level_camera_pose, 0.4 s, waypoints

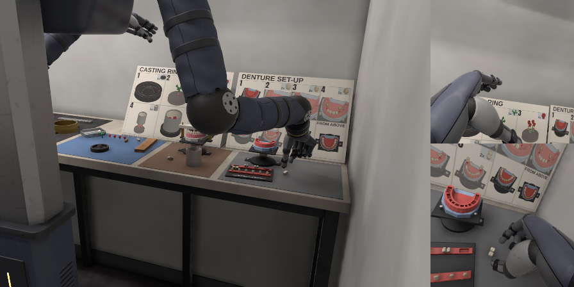R 231 362 960, -15 98 16, 62 -3 79, 16, tips 15 25 124, 16 69 125, 6 43 74, -10 40 66, -21 39 60. L -221 15 1253, 81 55 19, 2 29 -96, 96, tips 15 12 123, 21 -106 124, 4 -106 125, -13 -107 122, -28 -104 102. Base. Camera 410, 1 31 95, 100 -3 0
R558590490485598516562497579016t500500500i500500500m500500500r500500500l500500500 L445504563581555519502529404096t500500500i500500500m500500500r500500500l500500500 B500500500

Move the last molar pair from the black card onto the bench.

R557591488500600500568500574017m500501500
